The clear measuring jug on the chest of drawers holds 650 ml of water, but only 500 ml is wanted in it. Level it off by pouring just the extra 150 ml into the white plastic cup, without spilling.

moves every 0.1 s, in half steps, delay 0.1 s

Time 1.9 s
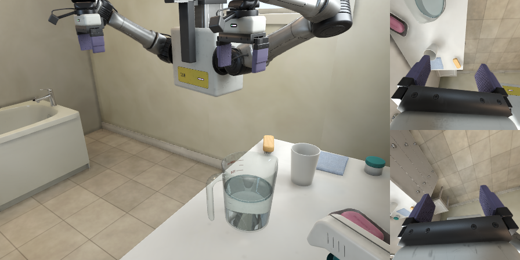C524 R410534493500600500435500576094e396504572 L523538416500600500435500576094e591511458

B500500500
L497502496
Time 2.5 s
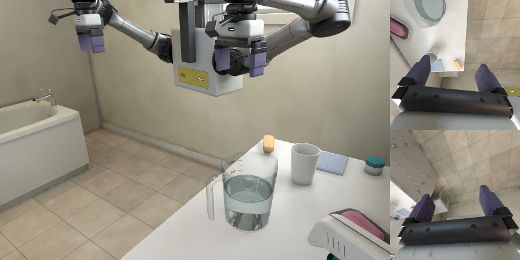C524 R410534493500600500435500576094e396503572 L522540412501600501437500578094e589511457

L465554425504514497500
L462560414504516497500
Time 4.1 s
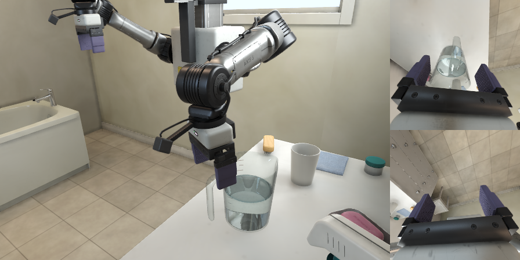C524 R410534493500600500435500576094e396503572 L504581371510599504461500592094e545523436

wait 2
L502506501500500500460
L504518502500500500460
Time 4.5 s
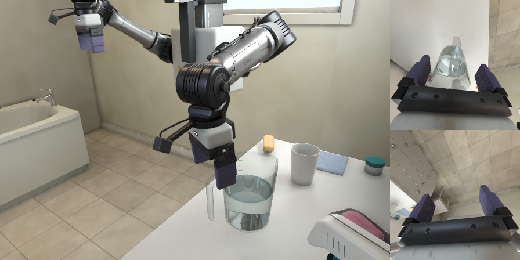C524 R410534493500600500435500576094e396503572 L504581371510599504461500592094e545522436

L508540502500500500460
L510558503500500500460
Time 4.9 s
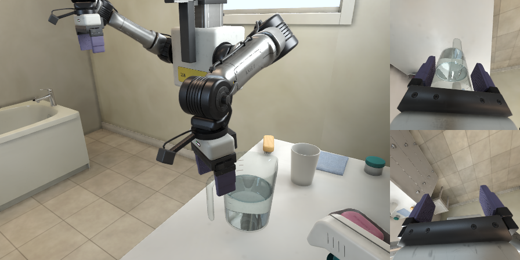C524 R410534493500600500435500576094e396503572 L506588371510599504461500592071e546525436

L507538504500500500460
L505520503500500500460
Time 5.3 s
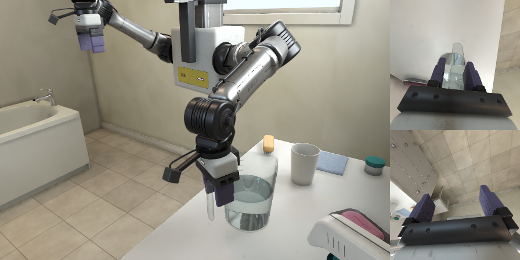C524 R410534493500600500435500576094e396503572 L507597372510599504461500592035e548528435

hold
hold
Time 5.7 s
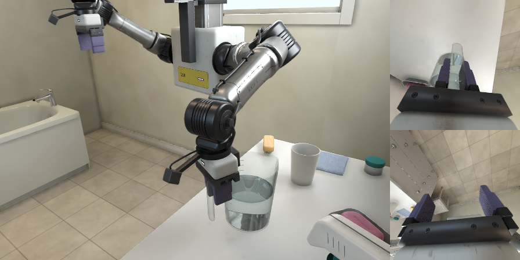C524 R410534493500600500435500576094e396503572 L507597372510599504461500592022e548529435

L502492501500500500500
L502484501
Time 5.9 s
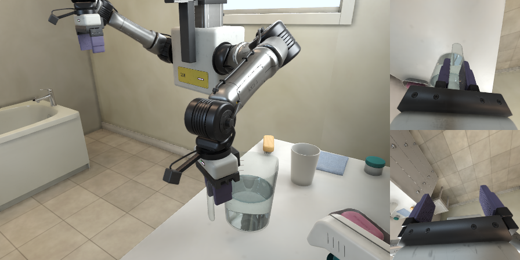C524 R410534493500600500435500576094e396503572 L507597372510599504461500592022e548529435

L501478498
L499476497
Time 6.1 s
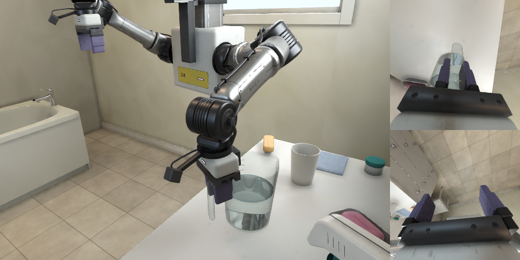C524 R410534494500600500435500576094e396504572 L508596372509600504460500592022e549528435

L498478499
L500480500
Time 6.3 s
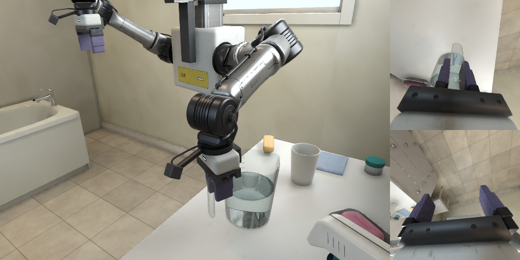C524 R410534493500600500435500576094e396503572 L508594372508600504460500592022e549527435

L501486498503500495500
hold
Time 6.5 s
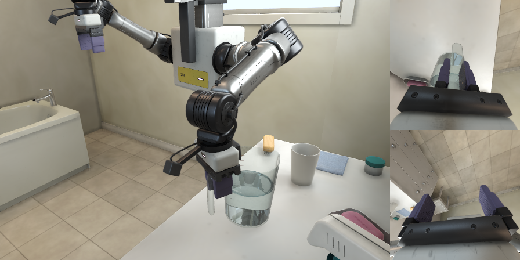C524 R410534494500600500435500576094e396503572 L507593372508600504460500592022e549527435

hold
L501494503
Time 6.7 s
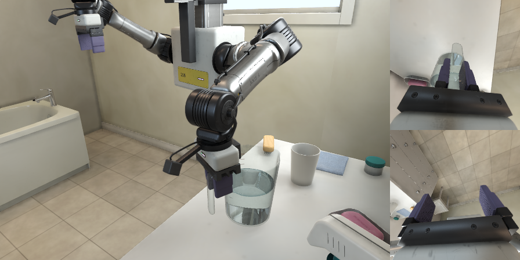C524 R410534494500600500435500576094e396503572 L507593372509600504460500592022e548527435

L501490503
L504482506
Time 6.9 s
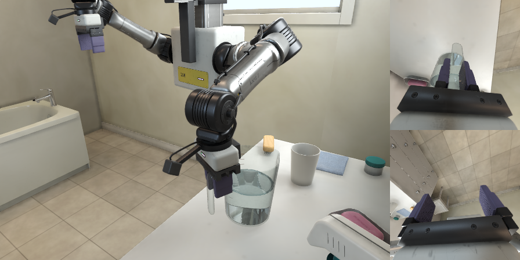C524 R410534494500600500435500576094e396503572 L507593372509600504460500592022e549527435

L506476514500500500500
L512468526497500505500
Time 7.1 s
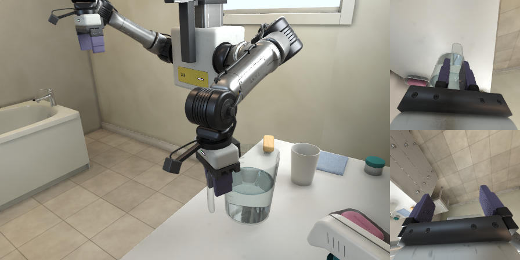C524 R410534494500600500435500576094e396503572 L507591373509600504460500592022e549526436

L516462537496500509500
L523458545493500514500
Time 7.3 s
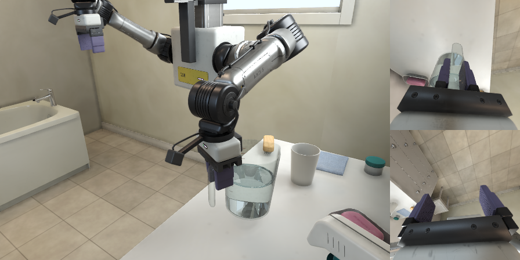C524 R410534494500600500435500576094e396503572 L508589375506600503461500592022e555524437

L529456550492500521500e614504536
L534462552490500524500e624534538
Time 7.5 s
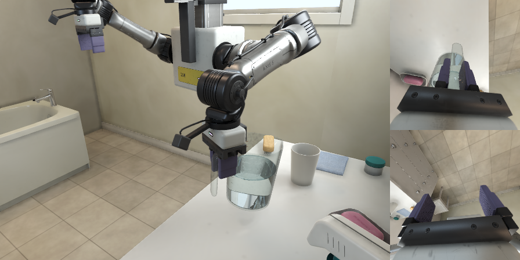C524 R410534494500600500435500576094e396503572 L511585380500600499461501592022e565523440

L534468550489500526500e621566539
L530476544491500527500e607598537
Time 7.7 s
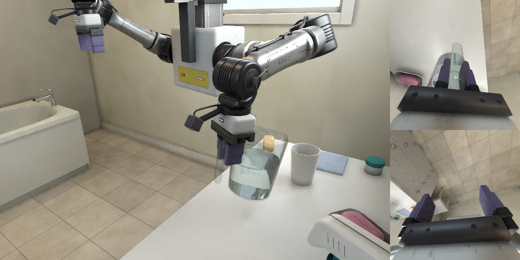C524 R410534493500600500435500576094e396503572 L514581386490599495460501592022e578526443

L525482535492500525500e580630528
Re501500498 L519486525494500517500e543638517
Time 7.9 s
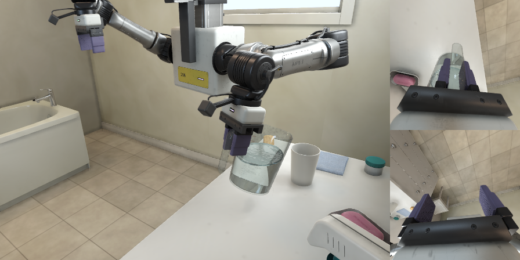C524 R410535494500600500435500576094e396503572 L518579391479597491460500592022e590537447

Re500500500 L512490517497500512500e515620510
L505488512496500507500e502594505
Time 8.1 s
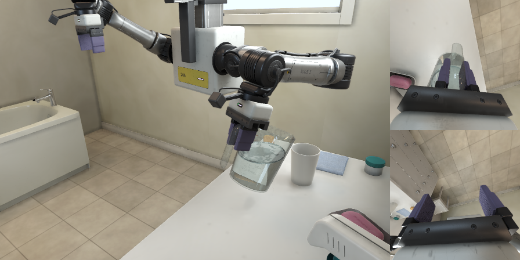C524 R410535494500600500435500576094e396504572 L520578393473595488460500592022e595550449

L503494508498500504500e500550504
Le505508504
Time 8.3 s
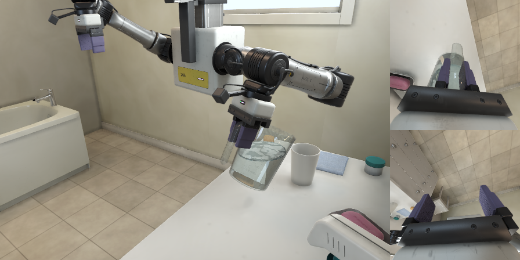C524 R410534494500600500435500576094e396503572 L520577395469594487460500592022e594562449

Le505496503
L503494499501500498500e504492502
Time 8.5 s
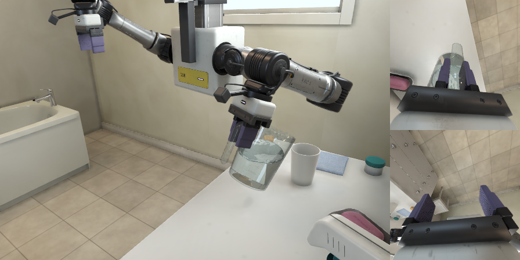C524 R410535494500600500435500576094e396504572 L520577395468594486460500592022e594564449

Le505494503
Le505492503
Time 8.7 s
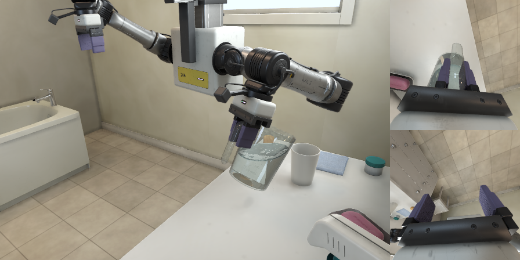C524 R410534494500600500435500576094e396504572 L521577395468594486460500592022e594564449

Le505492503
Le505492503
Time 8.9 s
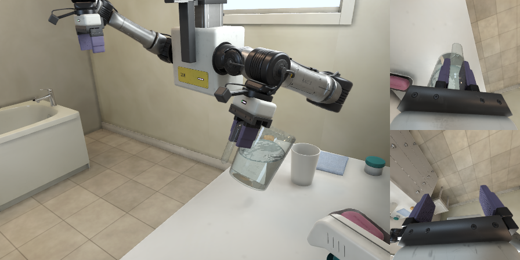C524 R410534494500600500435500576094e396504572 L521577395468594486460500592022e594564449

L503496499501500498500e505492503
Le505492503
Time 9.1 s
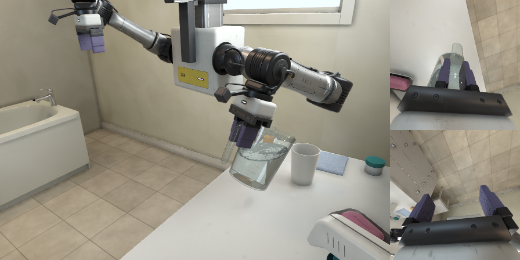C524 R410534494500600500435500576094e396504572 L521577395468594486460500592022e594564449

Le504492502
L500492500e504490502
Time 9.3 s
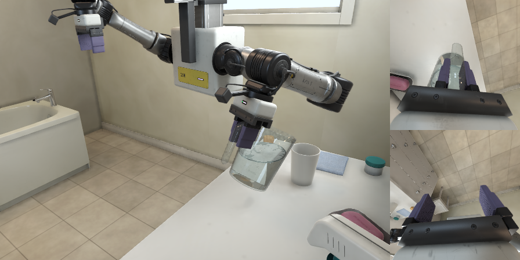C524 R410535494500600500435500576094e396504572 L521578395467594486460500592022e595564449

L500494500e504492502
Le504492502
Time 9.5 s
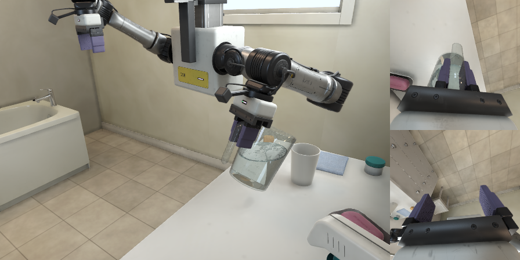C524 R410534494500600500435500576094e396503572 L521577395467593486460500592022e595564449

Le504492502
Le504492502
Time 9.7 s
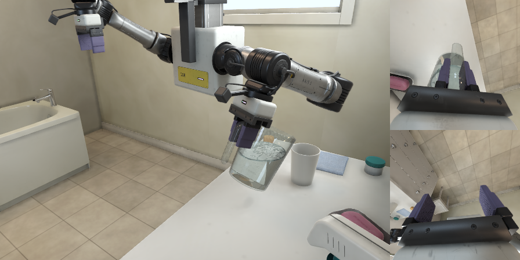C524 R410534494500600500435500576094e396503572 L521577395467593486460500592022e595564449

Le504494502
Le504494502
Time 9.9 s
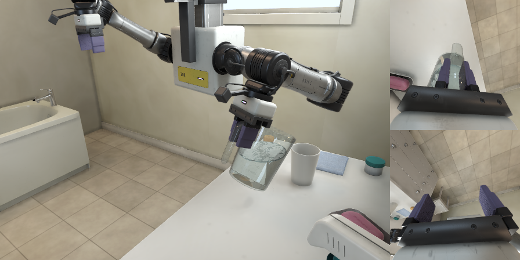C524 R410534494500600500435500576094e396503572 L521577395467593486460500592022e595564449

Le504494502
Le504494502
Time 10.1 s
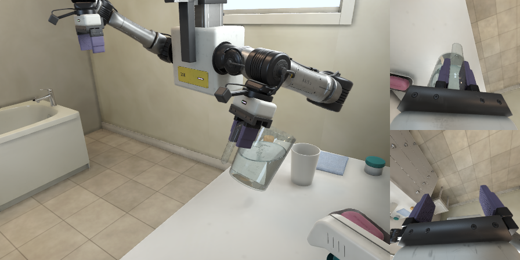C524 R410535494500600500435500576094e396503572 L521577395467593486460500592022e595564449

Le504494502
L504492500500500500500e505510504
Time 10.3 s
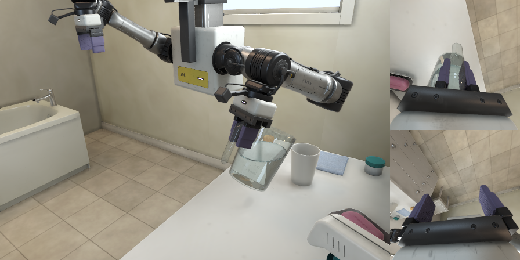C524 R410534494500600500435500576094e396503572 L521577395467593486460500592022e595564449

L508490502498500504500e502526505
L513490506496500507500e502544510
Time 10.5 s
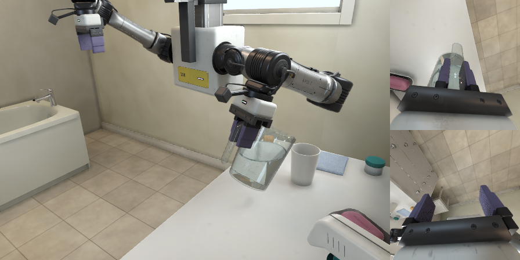C524 R410534494500600500435500576094e396503572 L521577395467593486460500592022e595565450

L518492509496500509500e502554514
L524496510497500510500e502560519
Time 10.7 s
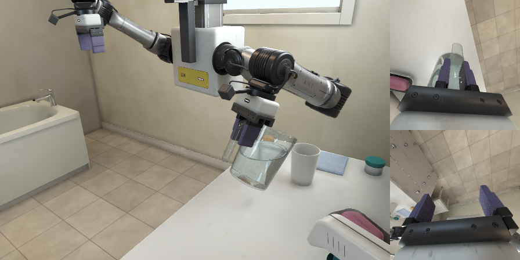C524 R410534494500600500435500576094e396504572 L522576396464592484460500592022e594570450

L526496511497500510500e501560521
L526494511495500511500e503552521
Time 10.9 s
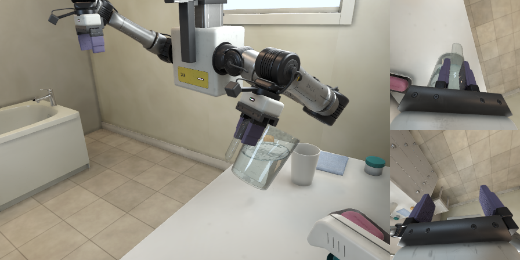C524 R410534494500600500435500576094e396503572 L524576397460590483460500592022e594577452

L524492510494500513500e503546521
L522488506496500513500e502538519
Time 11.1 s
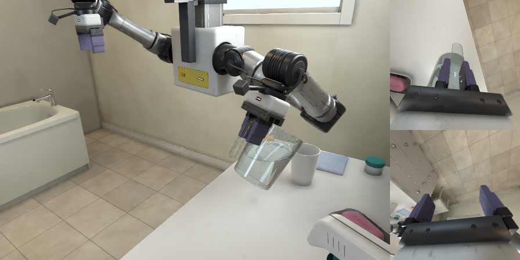C524 R410535494500600500435500576094e396504572 L527576398456588481460500592022e594583454

L517484506496500513500e501532516
L513480504495500511500e499524511
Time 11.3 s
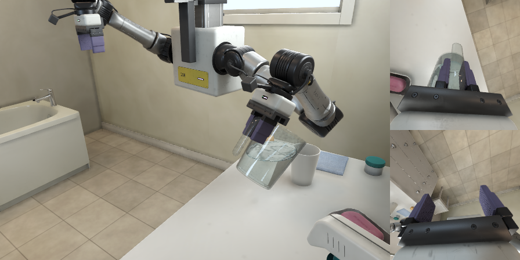C524 R410534494500600500435500576094e396503572 L529576399451585479460500592022e594588456

L510480503495500511500e498518508
L506482501496500509500e497514505
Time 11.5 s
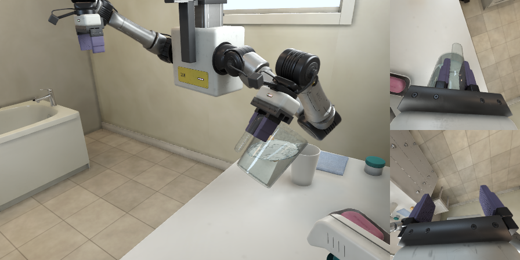C524 R410535494500600500435500576094e396504572 L531574399447582477460500592022e594590458

L505484503496500509500e499512506
L505484503496500507500e500508504
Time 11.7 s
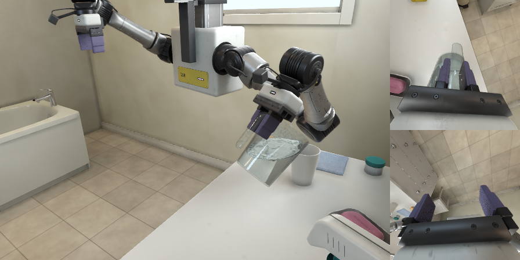C524 R410534494500600500435500576094e396504572 L532573400444579476460500592022e593592458

L506486501496500507500e500508504
L504488500497502505500e498508504
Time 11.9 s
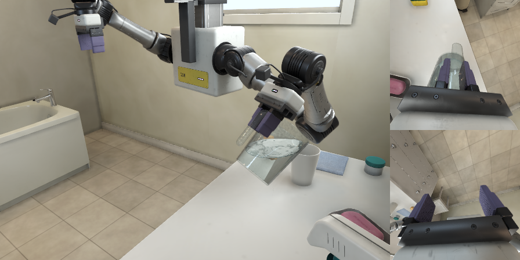C524 R410534494500600500435500576094e396504572 L532572400441577474460500592022e593594459

L504488500498500504500e497506501
L504490500499500502500e502500501
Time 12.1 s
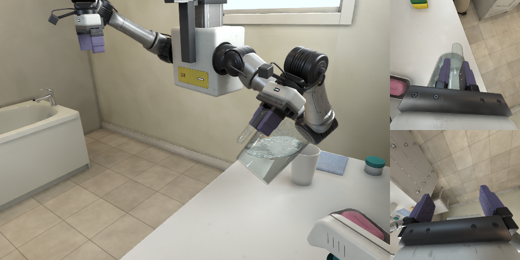C524 R410534494500600500435500576094e396503572 L532571400439575474461500592022e593595459

Le504500502
hold
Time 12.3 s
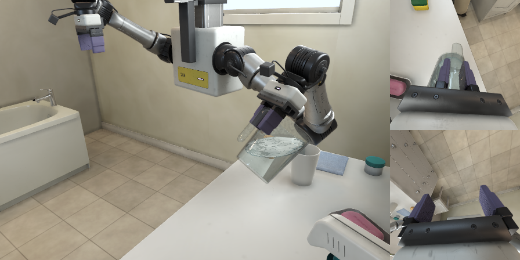C524 R410535494500600500435500576094e396504572 L533570400438574473460500592022e593595459

L501496498500500500500
hold
